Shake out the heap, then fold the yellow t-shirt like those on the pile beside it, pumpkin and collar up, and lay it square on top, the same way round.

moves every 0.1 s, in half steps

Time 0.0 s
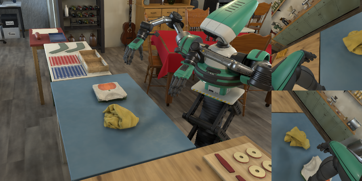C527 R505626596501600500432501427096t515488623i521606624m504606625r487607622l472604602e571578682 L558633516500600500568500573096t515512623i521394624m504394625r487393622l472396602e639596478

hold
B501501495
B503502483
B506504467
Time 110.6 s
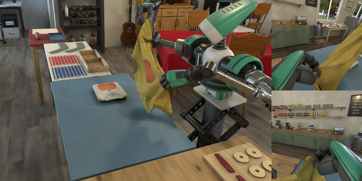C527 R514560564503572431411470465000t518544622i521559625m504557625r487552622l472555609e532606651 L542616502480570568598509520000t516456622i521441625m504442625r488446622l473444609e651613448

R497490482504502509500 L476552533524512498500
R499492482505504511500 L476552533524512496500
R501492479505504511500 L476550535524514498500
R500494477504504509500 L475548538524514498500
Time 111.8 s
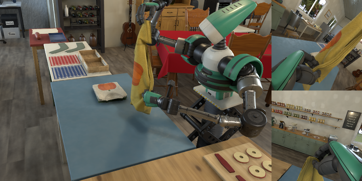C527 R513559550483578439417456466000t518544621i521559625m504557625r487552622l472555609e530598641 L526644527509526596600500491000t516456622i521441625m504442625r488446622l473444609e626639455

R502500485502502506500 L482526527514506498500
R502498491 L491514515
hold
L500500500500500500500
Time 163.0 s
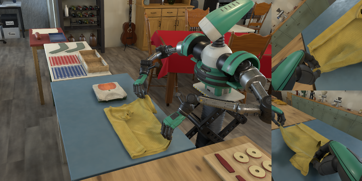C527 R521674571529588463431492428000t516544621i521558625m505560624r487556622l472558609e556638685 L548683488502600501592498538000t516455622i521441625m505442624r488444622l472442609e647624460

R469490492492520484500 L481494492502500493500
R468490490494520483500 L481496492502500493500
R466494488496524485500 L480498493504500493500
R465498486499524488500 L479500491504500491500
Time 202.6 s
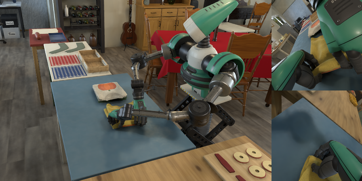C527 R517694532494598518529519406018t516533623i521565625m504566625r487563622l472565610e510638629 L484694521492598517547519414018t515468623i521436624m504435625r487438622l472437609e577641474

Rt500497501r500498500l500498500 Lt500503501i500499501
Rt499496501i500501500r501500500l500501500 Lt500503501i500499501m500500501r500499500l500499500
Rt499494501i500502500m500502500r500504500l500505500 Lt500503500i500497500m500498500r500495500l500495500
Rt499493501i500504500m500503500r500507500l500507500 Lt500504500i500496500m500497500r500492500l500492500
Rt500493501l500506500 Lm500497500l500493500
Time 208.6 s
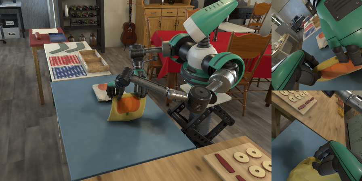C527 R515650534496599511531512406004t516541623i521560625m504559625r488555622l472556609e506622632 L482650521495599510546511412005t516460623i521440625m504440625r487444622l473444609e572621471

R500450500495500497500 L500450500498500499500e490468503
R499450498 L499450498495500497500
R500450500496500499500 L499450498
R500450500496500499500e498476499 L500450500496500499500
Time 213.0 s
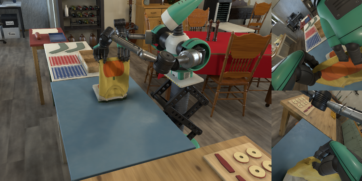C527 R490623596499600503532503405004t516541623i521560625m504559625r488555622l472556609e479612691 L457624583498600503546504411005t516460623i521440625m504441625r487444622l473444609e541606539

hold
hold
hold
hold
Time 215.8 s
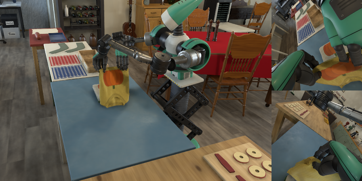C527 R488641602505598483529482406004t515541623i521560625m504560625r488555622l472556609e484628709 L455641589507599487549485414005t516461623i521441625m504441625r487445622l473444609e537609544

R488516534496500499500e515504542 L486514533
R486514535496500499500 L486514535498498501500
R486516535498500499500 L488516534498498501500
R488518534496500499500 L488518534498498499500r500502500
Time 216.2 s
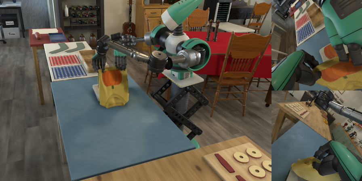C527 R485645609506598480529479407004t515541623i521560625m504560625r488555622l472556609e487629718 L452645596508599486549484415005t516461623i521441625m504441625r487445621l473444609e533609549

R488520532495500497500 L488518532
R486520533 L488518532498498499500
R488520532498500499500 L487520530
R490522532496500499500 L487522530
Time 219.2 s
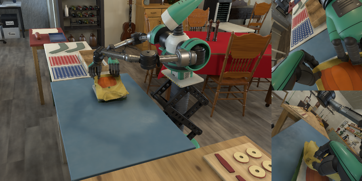C527 R473671641511593464527462412004t515541623i521560625m504560625r488555622l472556609e508630745 L440671627509599487554484418005t516461623i521441625m504441625r487446622l473444609e523617578

R492528523496500499500 L492526523505498503500
R492528523496500499500 L492526523503498503500
R492528523495500497500 L492526523503498503500
R493526520 L492524519503498503500
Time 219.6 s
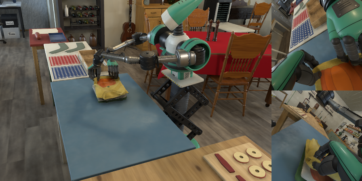C527 R471677646512591460527458413004t515541623i521560625m504560625r488555622l472556609e510630746 L438677632507599490556487418005t515461623i521441625m504441625r487446622l473444609e523620583

R494522516498500499500e501498502 L494522516503500503500
R495518512 L495518512503500503500
R498510507
hold
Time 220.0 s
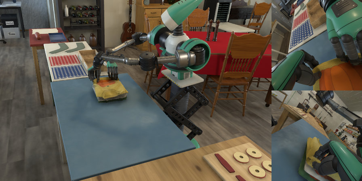C527 R470680648513591459526458413004t515541623i521560625m504560625r488555622l472556609e510630747 L437680634506599491556489418005t515461623i521441625m504441625r487446622l473444609e523622586

hold
L500500500
hold
Rt502515494
hold
R500500500498498501500
R502502499 L501502498
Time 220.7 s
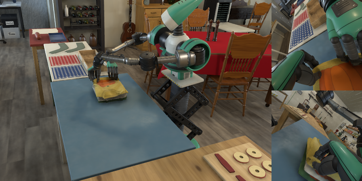C527 R470680648513590459527457414004t515541623i521560625m504560625r488555622l472556609e510630747 L437680634506599491556489418005t515461623i521441625m504441625r487446622l473444609e523622586

R502506499500500500500 L501506496
R501508498 L503510495501500498500
R501508498 L501510498
R501506498 L501506498
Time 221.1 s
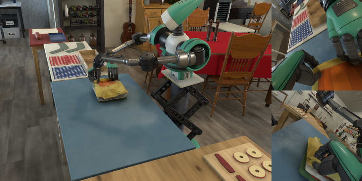C527 R470682647513590459527457414004t515541623i521560625m504560625r488555622l472556609e510631746 L437682634507599492556489418005t515461623i521441625m504441625r487446622l473444609e523623586

hold
hold
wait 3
Rt501509496i499492497m500496498r500501500l500502500 Lt501490496i500507497m500503498r501498500l500498500
Rt500498500i500498499m500500499r500505500l500506500 Lt500500499i500501499m500499499r501494500l500494500
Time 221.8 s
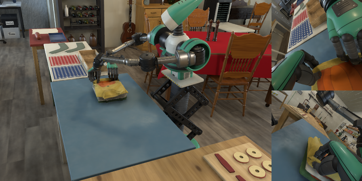C527 R471682647513590459527457414004t515541623i521560625m504560625r488556622l472557609e510631746 L438682634507599492556489418005t515461623i521441625m504441625r487445622l473444609e523623586

Rt500491502i500502500m500503500r500507499l500508500 Lt500508501i500497500m500497500r500492500l500492500
Rt500490502i500503500r500506499l500507500 Lt500509502i500497501m500497501r500493500l500493500
Rt500491501m500503500r500504500 Lt499508502i500497501r500496500
Rm500501500 Lt500504501m500499500
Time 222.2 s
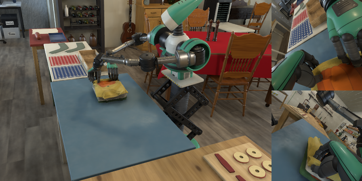C527 R471682647513590459527457414018t515530625i521563625m504563625r488563621l472565609e510631746 L438682633507599492556489418018t515470625i521437626m504437626r488437622l473435609e523623586

Rt500499500 Lt500501500
Rt500498500i500503500m500503500r500503500l500503500 Lt500501500i500499500m500498500r500499500l500498500
R501498502502500501500t500499500 L499500502501500502500t500502500i500498500m500497500r500497500l500497500
R499498504507500502500t500498500r500503500 L499500504503500505500m500498500r500498500
R497498505507500502500t500497500i500504500m500504500r500504500l500504500 L500500506505500505500t500505500i500496500m500496500r500495500l500495500
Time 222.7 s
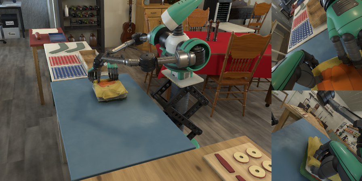C527 R470682648512591461527459413023t515528625i521566625m504566625r488566622l472568609e510631746 L437682634505600492556491418022t515472625i521435626m504435625r488434622l473432609e523624585

R497498505507500502500i500502500m500502500r500503500l500503500 L500498506505500505500t500501500i500498500m500499500r500499500l500498500
R498498507507500502500t500495500i500505500m500505500r500505500l500505500 L498498507505500503500t500505500i500495500m500495500r500495500l500495500
R498496509507500502500t500498500i500502500m500502500r500502500l500502500 L496496507505500503500t500501500i500499500m500499500r500499500l500499500
R498494509507500502500t500495500i500505500m500505500r500505500l500505500 L496494509505500503500t500506500i500494500m500494500r500494500l500494500
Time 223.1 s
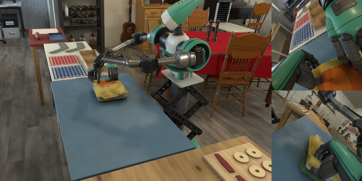C527 R470682649511593465528463411031t515524624i521570625m504570625r488571622l472572609e510630747 L437682635503600496556495417029t515475625i521431626m504431625r488431622l473428609e523625584

R496492509507500502500t500498500i500502500m500502500r500502500l500502500 L497492511505500505500t500501500i500499500m500499500r500499500l500499500
R496486509507500502500t500495500i500505500m500505500r500505500l500505500 L498486509505500505500t500506500i500494500m500494500r500494500l500494500
R496478507t500498500i500502500m500502500r500501500l500502500 L498480507505500505500t500501500i500499500m500499500r500499500l500499500
R497470505506500500500t500495500i500504500m500504500r500504500l500504500 L497472505505500503500t500506500i500495500m500495500r500495500l500495500
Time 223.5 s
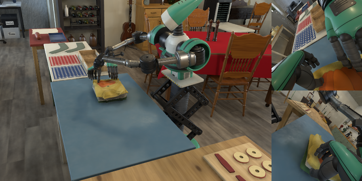C527 R469679651509595470528468410040t515520624i521575625m504575625r488575622l472577609e510628747 L436679638499600500556500417039t515480625i521426626m504426626r487425622l473423609e523625582

R501466502507500502500t500498500i500502500m500502500r500502500l500501500 L499466502505500503500t500501500i500499500m500499500r500499500l500499500e500482484
R501458498507500502500t500496500i500503500m500503500r500504500l500503500 L502458499505500503500t500504500i500496500m500496500r500496500l500496500
R503454495507500502500r500502500 L503454495505500503500t500501500i500499500m500499500r500499500l500499500
R504454493506500500500t500497500i500503500m500503500r500502500l500503500 L504454493505500503500t500504500i500497500m500496500r500497500l500497500
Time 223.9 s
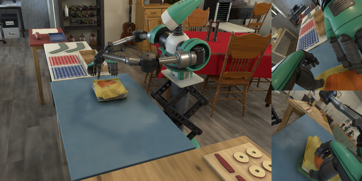C527 R469671651508596474529473408047t515516624i521577625m504578625r488578622l472580609e509625748 L436671638497600503556504417045t515483625i521423626m504423626r487423622l473420609e523621578

R504460491504500501500i500502500m500502500 L504460491505500503500
R502474493502500501500r500501500 L502476493
hold
hold
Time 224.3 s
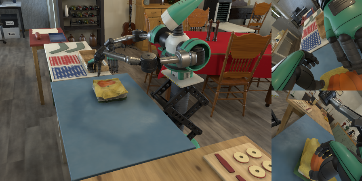C527 R469666650507597477529476407050t515515624i521579625m504580625r488579622l472582609e509625747 L436666637496600505556506417050t514486625i521421626m504420626r487421622l473419609e524620574

hold
L508490481502498501500t501501500i500498500m500499500r500498500l500498500
L512480460505498503500
L517472438508496506500t500504500i500495500m500496500r500495500l500496500
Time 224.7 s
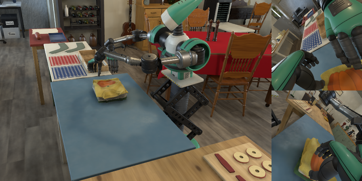C527 R469666651507597476529475407050t515515624i521579625m504580625r488580622l472582609e509625747 L437665634495600506557507418051t515486625i521420626m504420626r487420622l473417609e525620569

L521468430510496506500t500502500i500498500m500498500r500498500l500499500
L527470423510494506500t500506500i500495500m500495500r500495500l500495500e537498412
L531474422509494504500t500503500i500498500m500498500r500498500l500498500
L537482422507492504500t500506500i500494500m500494500r500494500l500495499
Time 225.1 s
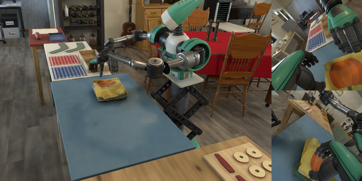C527 R469666650507597476529476407050t515515624i521579625m504580625r488580622l472582609e509624747 L442658618490599513559516421061t515491625i521415626m504415626r487415622l472412609e533620551

L544490422505490505500t500503500i500497500m500497500r500497500l500498500
L545496420505488505500t500506500i500494500m500494500r500494500l500497499
L547498419505488503500t500504500i500497500m500497500r500497500l500498499e568500428
L548498421505488503500t500506500i500495500m500495500r500495500l500495498
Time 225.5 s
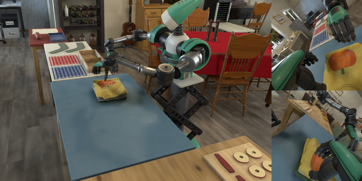C527 R469666650507597476529476407050t515515624i521579625m504580625r488580622l472582609e509625747 L451657602485598516565522427072t515496625i521410626m504410626r487409622l473409608e546622535

L548498423505488503500m500496500r500496499l500497499
L548500421505488503500t500505500i500495500m500495500r500495499l500497499
L548500421505488503500t500504500i500496500m500496500r500496500l500497499
L546498422505488505500t500504500i500495500m500495500r500495500l500495498
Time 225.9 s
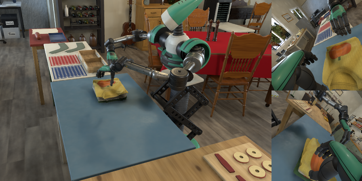C527 R469666650507597476529475407050t515515624i521579625m504580625r488580622l472582609e509624747 L461657586480596517570526434083t515502625i521404626m504404626r487404621l472404607e561623524

L548500423505488505500t500504500m500496500r500496500l500496498e580496465
L551500425505488503500t500504500i499496500m500496500r500496500l500496498e583492468
L553502426505486503500t500503499i499497499m500496499r500496500e584492474
L556504431505484503500e590492479
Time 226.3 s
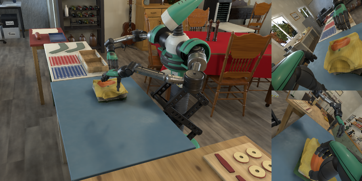C527 R469666650507597477529476407050t515515624i521579625m504580625r488580622l472582609e509625747 L470657572476595519574531441093t515507624i521399626m504400626r487399622l473401605e579622517

L561506434503482505500t500501500i500498500m500498500r500498500l500498499e593488486
L566508437503482503500t500501500e597484491
L569508439503482503500t500502500i500498500m500498500r500498500l500498499
L567510441503482503500m500499500
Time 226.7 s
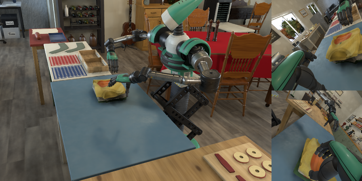C527 R469666650507597477529476407050t515515624i521579625m504580625r488580622l472582609e509624747 L483658559470594518580535452096t515509624i521397625m504397625r487396622l472398604e599619515

L567510441502482506500t500502500i500499500m500498500
L567510439502482506500
L567510439503482503500t500502499i500498499m500498500r500499500l500499499
L565508442503482503500
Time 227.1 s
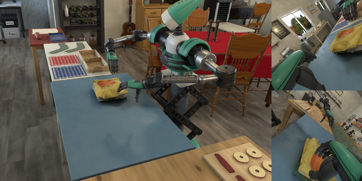C527 R469666650507597477529476407050t515515624i521579625m504580625r488580622l472582609e509624747 L498660545463592515585540465096t515511623i521396625m504395625r487395622l472397603e618612518

L561508447503482503500
L552508453503484503500i500499500r500499500
L542506462503490503500l499497498
L523504477501494502500e526500514
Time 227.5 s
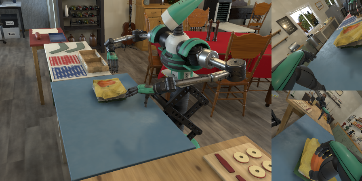C527 R469666650507597477529476407050t515515624i521579625m504580625r488580622l472582609e509624747 L509661535459590512587543475096t515512623i521394624m504394625r487393622l473399604e630606523

L508500492500498500500
hold
L500498500
hold
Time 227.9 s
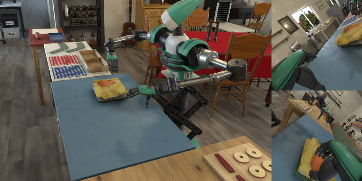C527 R469666650507597477529476407050t515515624i521579625m504580625r488580622l472582609e509625747 L510662534459590512587543476096t515512623i521394624m504394625r487393622l473399604e631607524

hold
Rt501500500
Rt516506501i501511500m500504501r500501500
Rt542528493i502532495m500520502r499512500l499504499
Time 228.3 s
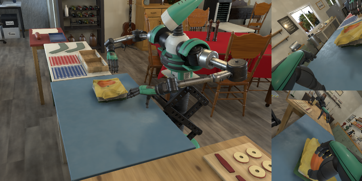C527 R469666650507597477529476407052t524517625i521586625m504582626r487580622l472582609e509625747 L510662534459590512587543476096t515512623i521394624m504394625r487393622l473399604e631607524

Rt553551477i504547485m500543497r498534497l495515496
Rt536566460i505549474m500560482r496550486l492524490
Rt503564455i503530480m501546481r496548478l491528484
Rt486542469i502514487m501525485r497530480l493525481
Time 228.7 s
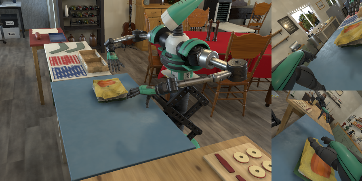C527 R469666650507597477529476407041t573583588i526637603m504641613r484630610l464606600e509625747 L510662534459590512587543476096t515512623i521394624m504394625r487393622l473399604e631607524

Rt489518486i501506494m500510491r499513489
Rt492506497m500507493r499505495l498509492
R499502498t495503500l499503497
R497508490498500499500
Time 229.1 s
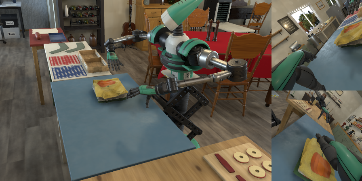C527 R469666650507597476529475407030t557603574i527644597m504653602r482644598l460622586e509625747 L510662534459590512587543476096t515512623i521394624m504394625r487393622l473399604e631607524

R494516479495500497500t497500502r500501499
R493526467493500498500t499500501
R491532459489500497500t500500499
R491534457487500497500t500501499
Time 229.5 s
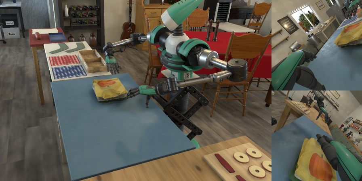C527 R468672643509595470528469409030t555604575i527643597m504653602r482645597l460622585e506630743 L510662534459590512587543476096t515512623i521394624m504394625r487393622l473399604e631607524

R490536455487500497500e484532471
R490536455489500497500
R490536455489500497500
R490540455489500497500
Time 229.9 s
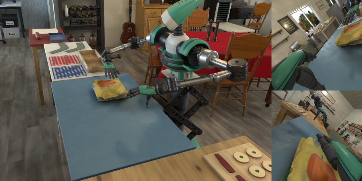C527 R466679633512592463528461412030t556604574i527643597m504653602r482645597l460622585e503638737 L510662534459590512587543476096t515512623i521394624m504394625r487393622l473398604e631606524

R491542457489500497500
R492542463491500496500
R491542467491502498500
R493538473494502500500
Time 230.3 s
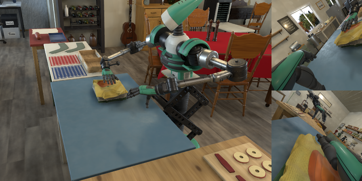C527 R464688625514589457526454415029t556604574i527643597m504653602r482645597l460622585e501646729 L510662534459590512587543476096t515512623i521394624m504394625r487393622l473398604e631606524

R494530479
R497516488498500501500
hold
hold
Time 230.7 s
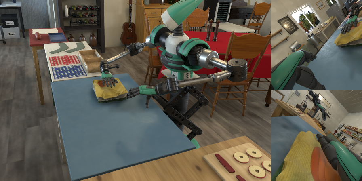C527 R464691623514588456526453416029t556604574i527643597m504653602r482645597l460622585e501649726 L510662534459590512587543476096t515512623i521394624m504394625r487393622l473398604e631606524

hold
R500504500
R500510500
R500518500
R500522500
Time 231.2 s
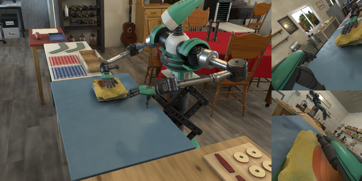C527 R463693623514588455526453416029t556604574i527643597m504653602r482645597l460622585e501649726 L510662534459590512587543476096t515512623i521394624m504394625r487393622l473398603e631606524

R500524500
R500524500
R500520500
R501514502
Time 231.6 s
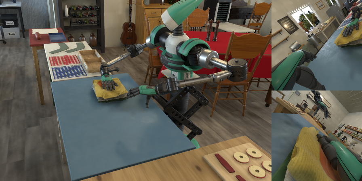C527 R463698623514588455526453416029t556604574i527643597m504653602r482645597l460622585e502651724 L510662534459590512587543476096t515512623i521394624m504394625r487393622l473398603e631606524

hold
R500502500
hold
R500500500498500501500
hold
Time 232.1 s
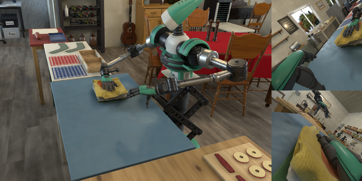C527 R463698623514588455526453416029t555604574i527644597m504653602r482645597l460622585e502652724 L510662534459590512587543476096t515512623i521394624m504394625r487393622l473397603e631606524

hold
R502500499500498500500
R504500501
R505500503500494500500
R505500505500492500500t500499500e493494498
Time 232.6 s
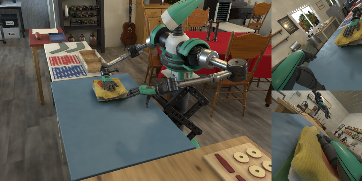C527 R464698623515588455528453416029t555604574i527644597m504653602r482645597l460622585e502652724 L510662534459590512587543476096t515512623i521394624m504394625r487393622l473397603e631606524

R507500504500492500500
R505502505502492499500
R505502503
R504500501500496500500
